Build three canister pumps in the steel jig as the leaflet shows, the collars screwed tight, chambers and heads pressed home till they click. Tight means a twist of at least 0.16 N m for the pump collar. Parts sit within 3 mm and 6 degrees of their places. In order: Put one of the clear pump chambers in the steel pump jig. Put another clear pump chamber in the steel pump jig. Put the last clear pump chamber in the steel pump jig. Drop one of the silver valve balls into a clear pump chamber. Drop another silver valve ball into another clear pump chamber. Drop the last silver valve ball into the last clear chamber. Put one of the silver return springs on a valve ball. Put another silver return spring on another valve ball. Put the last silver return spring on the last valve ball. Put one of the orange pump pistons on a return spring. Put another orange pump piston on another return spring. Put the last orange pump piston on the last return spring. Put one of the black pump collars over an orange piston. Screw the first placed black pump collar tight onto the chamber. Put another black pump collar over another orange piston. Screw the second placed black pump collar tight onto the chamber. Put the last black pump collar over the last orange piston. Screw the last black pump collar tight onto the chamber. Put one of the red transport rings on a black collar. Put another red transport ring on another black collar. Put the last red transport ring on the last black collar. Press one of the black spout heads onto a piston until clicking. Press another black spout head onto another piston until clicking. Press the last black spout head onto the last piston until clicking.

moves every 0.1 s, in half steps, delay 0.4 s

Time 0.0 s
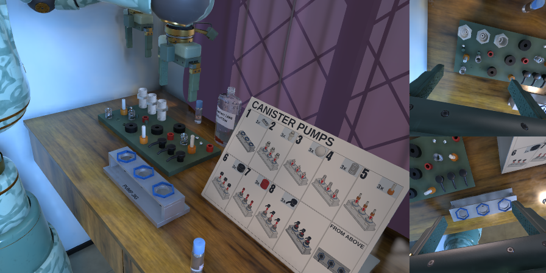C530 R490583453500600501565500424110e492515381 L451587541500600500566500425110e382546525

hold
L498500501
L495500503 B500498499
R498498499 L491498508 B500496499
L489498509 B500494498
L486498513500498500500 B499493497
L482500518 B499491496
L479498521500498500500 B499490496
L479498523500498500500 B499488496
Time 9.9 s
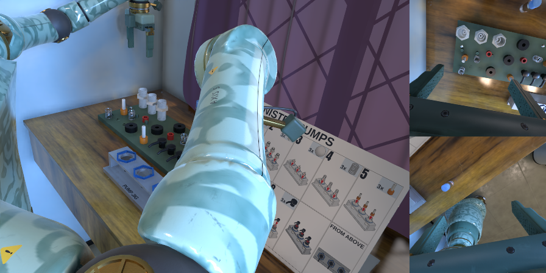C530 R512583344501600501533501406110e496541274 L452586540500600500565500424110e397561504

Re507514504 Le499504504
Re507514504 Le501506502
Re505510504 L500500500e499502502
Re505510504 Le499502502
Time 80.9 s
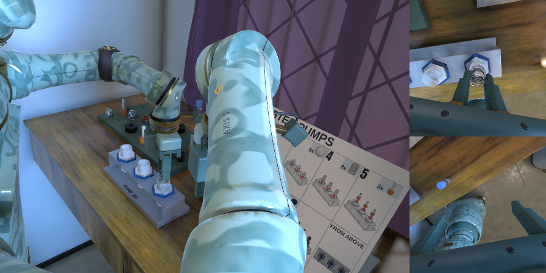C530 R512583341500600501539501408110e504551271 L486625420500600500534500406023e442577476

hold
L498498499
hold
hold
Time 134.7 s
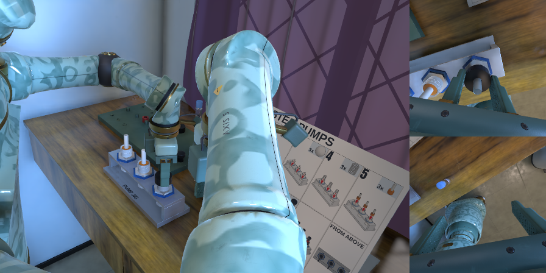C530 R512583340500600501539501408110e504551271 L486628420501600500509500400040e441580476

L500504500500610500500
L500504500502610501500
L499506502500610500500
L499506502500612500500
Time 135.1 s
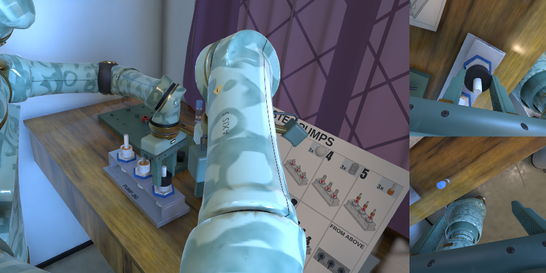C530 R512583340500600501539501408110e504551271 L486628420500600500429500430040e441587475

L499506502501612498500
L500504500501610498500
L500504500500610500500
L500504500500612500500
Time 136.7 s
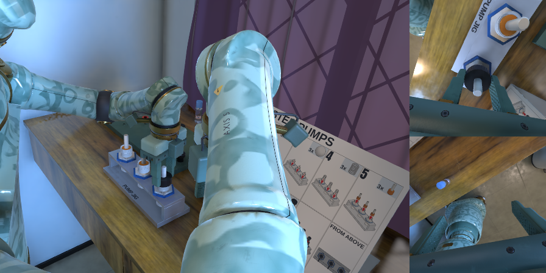C530 R512583340500600501539501408110e504551271 L485628420499600501564500577040e441604467

L498504499500500500510
hold
hold
L500504500
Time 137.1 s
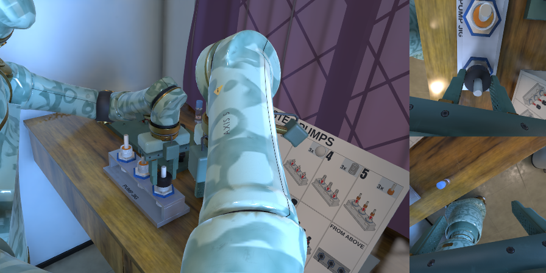C530 R512583340500600501539501408110e504551271 L485628420500600501585500553040e441604467

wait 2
L498502499500496500500
L498498499500460500500
L500498500500414500500
L500500500500390500500
L500500500501384498500
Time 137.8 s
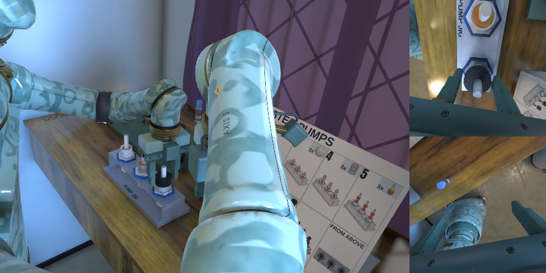C530 R512583341500600501539501408110e504551271 L486629420499600501585500553050e441605466

L498498499501384498500
L498498499500384500500
L500498500500386500500
L500498500500386500500
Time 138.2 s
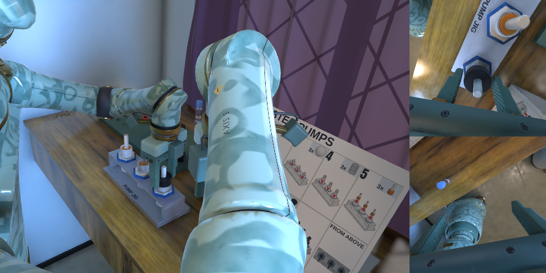C530 R512583341500600501539501408110e504551271 L486629420499600501539500592050e441599470

L498498501501384498500
L498498499501384498500
L498498499500384500500
L500498500500386500500
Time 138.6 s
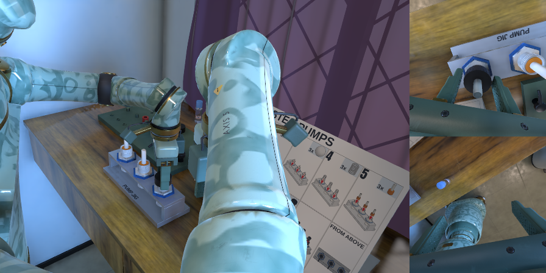C530 R512583341500600501539501408110e504551271 L486629420499600501468499595050e441592473

L500500500500386500500
L498500499500384500500
L498498499500382500500
L500498500500384500500
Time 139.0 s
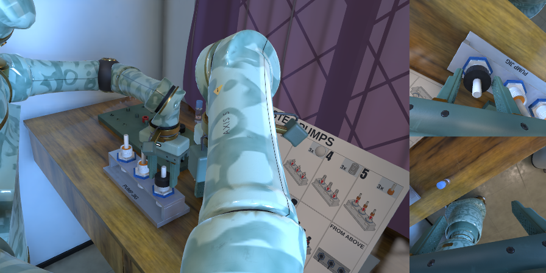C530 R512583341500600501539500408110e504551271 L485629420500600501408500539050e441583476

L500498500500386500500
L498498499502386501500
L498498499502384499500
L498498499501386498500
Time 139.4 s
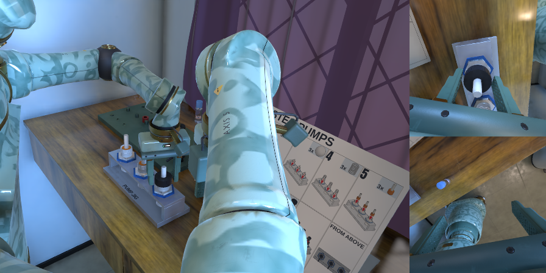C530 R512583341500600501539500408110e504551271 L485629420500600501409500458050e441575477

L498498499500384500500
L498498499500388500485
L500498500500426500500
L499500502501470498500
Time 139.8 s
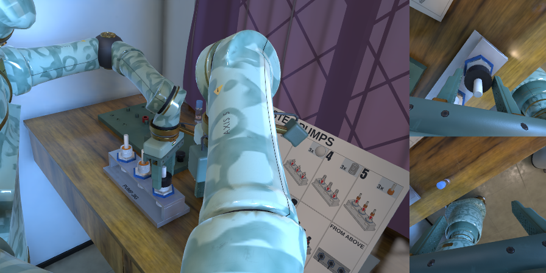C530 R512583341500600501539500408110e504551271 L486629420499600502470501405050e442567476

L499502502
L499504502500500500493
L499506502499500502504
L500506500
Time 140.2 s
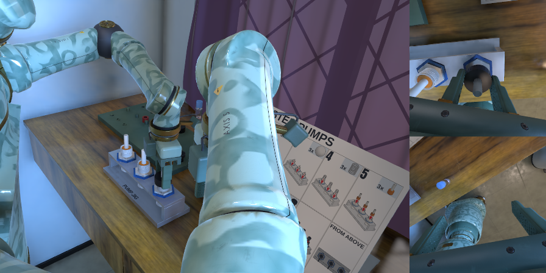C530 R512583340500600501539501408110e504551271 L485629420499600501541501409041e442560475

L500506500500502500500
L498506499500508500500
L498506499500544500500
L500506500500586500500
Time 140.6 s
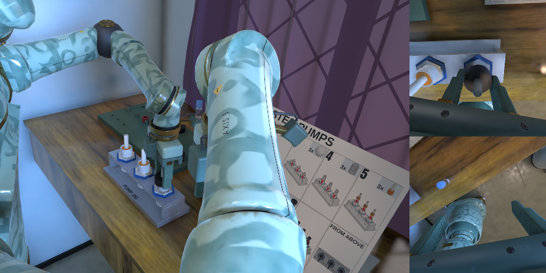C530 R512583340500600501539501408110e504551271 L485629420499600501544501410041e442560475

L500504500499610502500
L499506502499618502500
L500504500499620502500
L500504500500620500500
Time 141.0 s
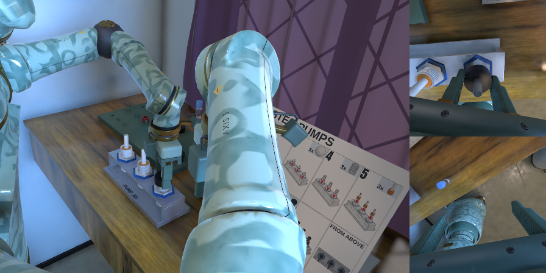C530 R512583340500600501539501408110e504551271 L485629420499600501525502403041e442562475

L498504499500620500500
L498506499499618502500
L498506499499618502500
L498504499499618502500
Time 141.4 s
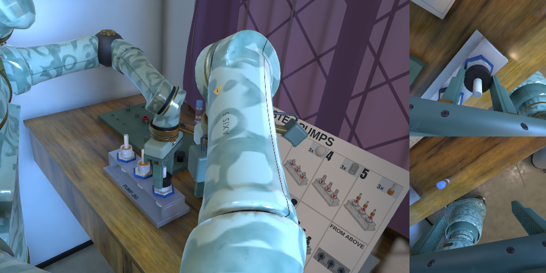C530 R512583340500600501539501408110e504551271 L486629420499600502456501410041e442567476

L498504499499618502500
L498504499499620502500
L498506499499620502500
L498506499499620502500
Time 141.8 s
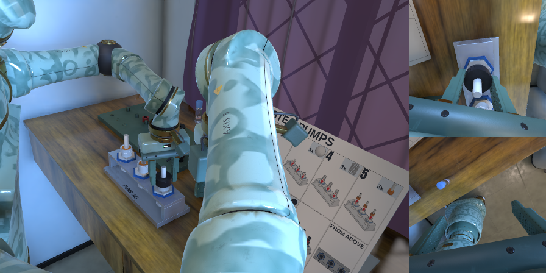C530 R512583340500600501539501408110e504551271 L486629420501600502402501483041e441575476

L498504499500618500500
L498504499500618500500
L498506499499620502500
L498506499499620502500
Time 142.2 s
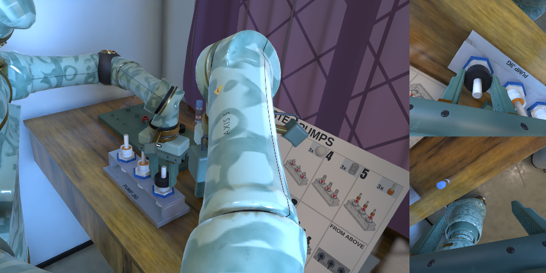C530 R512583340500600501539501408110e504551271 L486629420501600501415501553041e441580476

L498506499500618500500
L498504501500618500500
L498504501500620500500
L498506501500614500500
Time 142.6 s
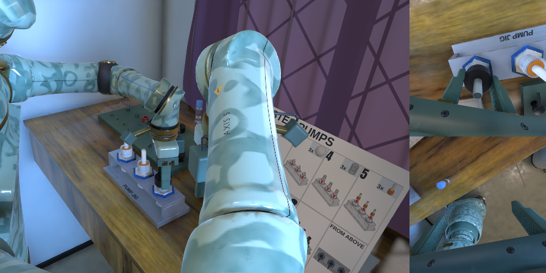C530 R512583340500600501539501408110e504551271 L486630420501600499494501600041e440589475

L498506501500578500500
hold
hold
hold
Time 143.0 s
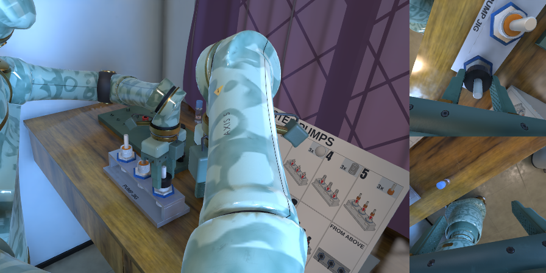C530 R512583340500600501539501408110e504551271 L486630420500600499562501579041e440593473

L498506501500502500510
L498506501500502500509
hold
hold
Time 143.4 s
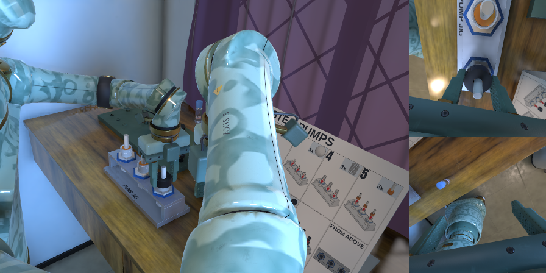C530 R512583340500600501539501408110e504551271 L486630419500600499584501554041e440596472

L501498498500480500500
L501498498499436502500
L500498500501400502500
L498498501501388502500
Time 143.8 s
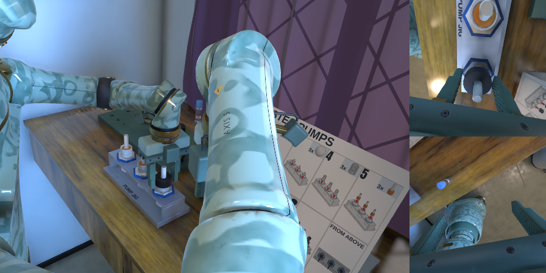C530 R512583341500600501539501408110e504551271 L485631420499600499584501554050e440596472

L498498499502384501500
L500498500502384501500
L500498500499384502500
L498498499499384502500
